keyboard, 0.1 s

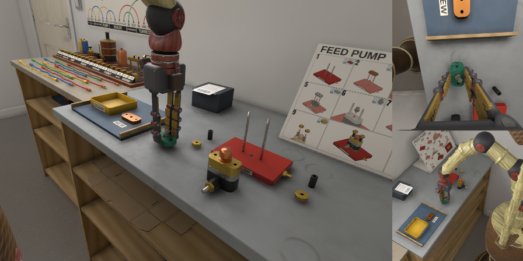R -66 295 567, -1 100 0, 67 0 74, 35. Camera 1194, 3 45 89, 100 -6 0

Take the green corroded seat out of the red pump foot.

> f6 z13
